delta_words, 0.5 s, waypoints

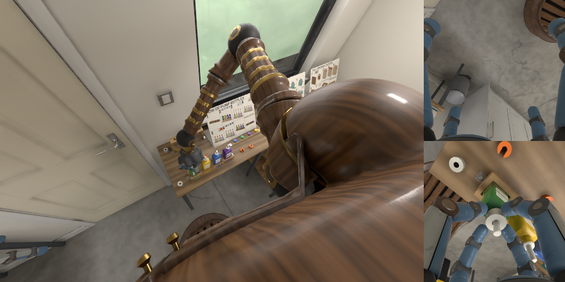R -114 785 364, 0 100 0, 88 0 48, 37, tips 0 -29 179, 28 0 179, 0 28 179, -29 0 179. L -610 545 -93, 0 100 0, 82 0 57, 195, tips 0 110 179, 110 0 179, 0 -110 179, -110 0 179. Base. Head -35 55. Camera 1738, 0 82 57, 100 0 0

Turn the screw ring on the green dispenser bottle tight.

R left 1 cw 6 close 11t500507500i496500500m500496500r508500500 L right 0 tipaway 0 B500500500
